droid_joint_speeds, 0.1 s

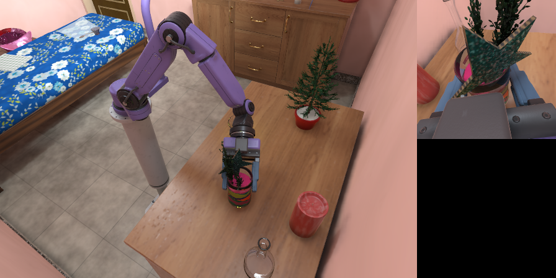R joints 25 -38 36 111 -86 65 144, 554 -157 95, 37 -84 -39, -91 -41 0, 64. Camera 698 -471 654, -39 55 -74, 85 52 -7

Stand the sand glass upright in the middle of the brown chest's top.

[-0.34, 0.02, 0.24, -0.46, 0.21, 0.14, -0.20, 0.43]
